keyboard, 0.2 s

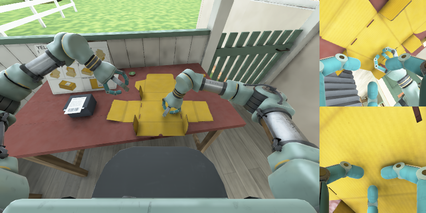R 42 503 396, -32 95 1, 47 16 -86, 31, tips 0 -24 133, 20 12 133, -21 12 133. L -165 343 411, 55 84 5, 20 -19 96, 44, tips 0 30 133, 26 -15 132, -26 -15 133. Base. Head 0 49. Camera 513, 0 75 66, 100 0 0

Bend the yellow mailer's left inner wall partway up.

R> z9 L> a35 f30 s1 i2 e4 j4
